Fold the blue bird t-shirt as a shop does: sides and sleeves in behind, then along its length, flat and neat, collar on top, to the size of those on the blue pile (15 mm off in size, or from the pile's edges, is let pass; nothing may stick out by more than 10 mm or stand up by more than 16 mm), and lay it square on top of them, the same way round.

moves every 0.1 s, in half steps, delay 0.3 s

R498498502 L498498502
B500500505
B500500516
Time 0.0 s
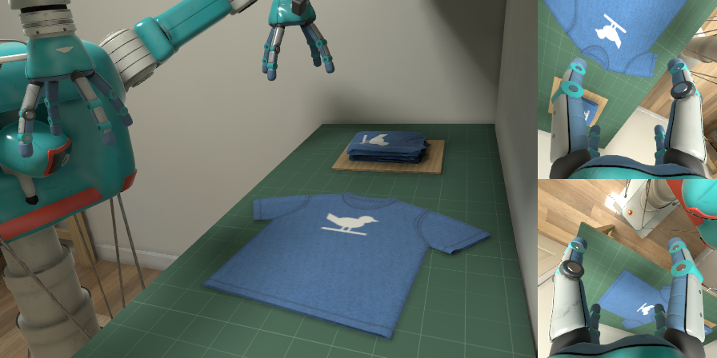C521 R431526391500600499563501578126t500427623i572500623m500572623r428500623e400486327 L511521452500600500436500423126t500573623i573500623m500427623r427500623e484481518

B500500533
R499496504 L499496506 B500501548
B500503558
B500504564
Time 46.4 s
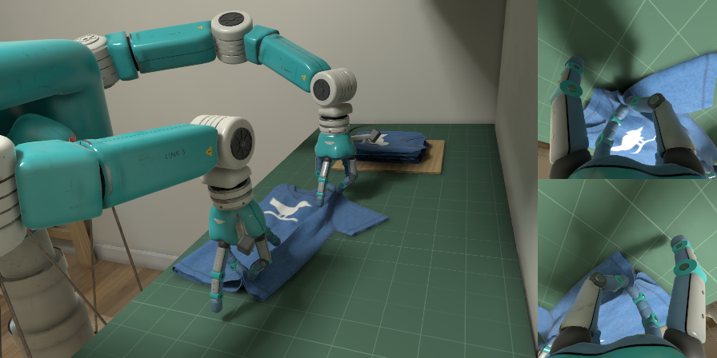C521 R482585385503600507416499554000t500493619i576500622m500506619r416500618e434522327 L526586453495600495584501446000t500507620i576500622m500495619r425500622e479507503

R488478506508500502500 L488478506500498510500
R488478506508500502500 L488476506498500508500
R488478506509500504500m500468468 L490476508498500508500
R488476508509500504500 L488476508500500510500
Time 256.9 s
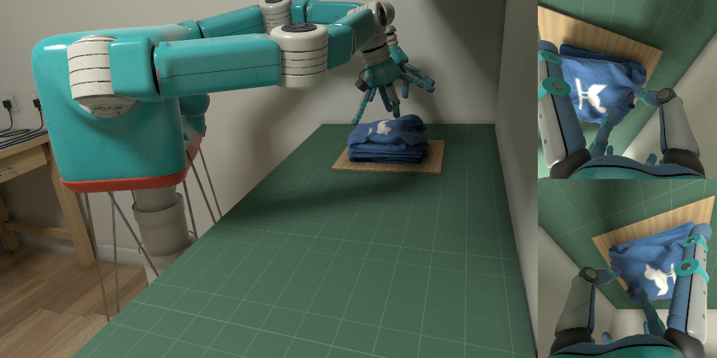C521 R567556495528596509495492600032t500479623i592500612m500524624r404500608e511514431 L581558526519596478577499564034t500521623i596500608m500474623r404500608e507499572

R506510499500502502500t500506500m500494500 L507508497498500502500t500494500m500505500
R504508499t500506499m500494499 L505508497498500502500t500494500m500505500
R502506498500500502500m500493499 L502508498498500502500m500505500
Rt500502500m500494500 Lm500505500
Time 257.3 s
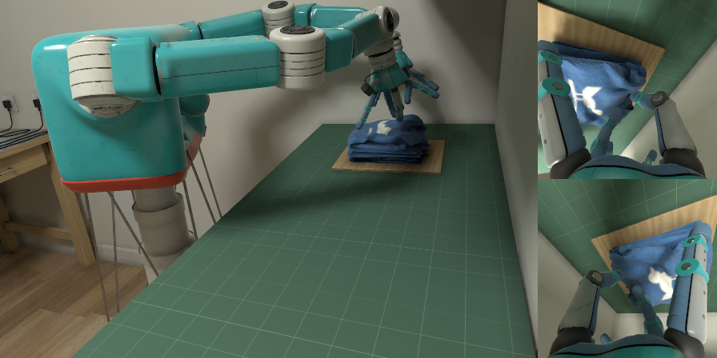C521 R570560495525596509495492600019t500486624i592500612m500518624r404500608e510515434 L583561525517595476577502564021t500514624i596500608m500479623r404500608e508502568

R500498500t500508496i503500497m500488494r502500501 Lm500505500
Rt500501500i504500497m500497500r499500500 L498496500m500506500
Ri502500498 Lm500506500
R498498500t500497502 Lt500495497i499500501m500508496r501500501
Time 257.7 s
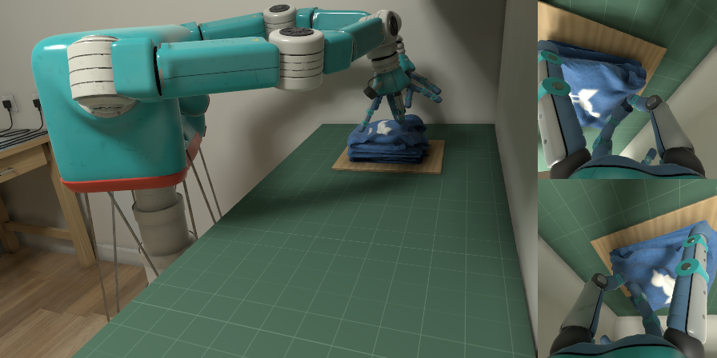C521 R571562495524597508496493600006t500491623i592500612m500511623r404500608e510515436 L584563524516595474577504564010t500508624i596500608m500485623r404500608e509505566

R498500500i503500497 L500500500t500500499i501500500m500503500r500500501
R500504500i503500497 L500504498t500501500
R500508500i506500495 L500506498m500499501
R500508498 L500506500
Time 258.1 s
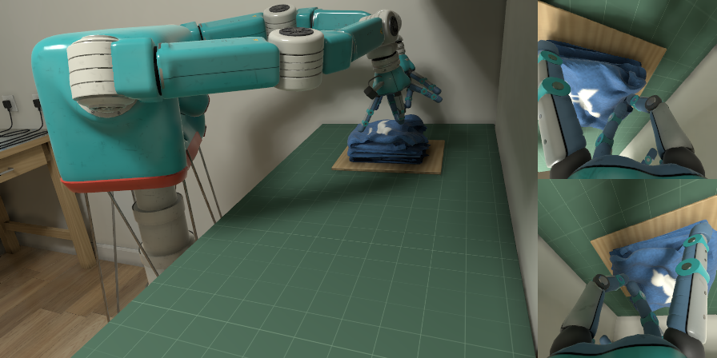C521 R571562495524597508496493600002t500493623i592500612m500508623r403500608e510515437 L584563524516595474577504564003t500507623i596500608m500491623r404500608e509505566

R500508498 L500508500r499500499
R500508500i502500498 L500508498r498500498
R498508502 L500508498
R498508502 L500508500
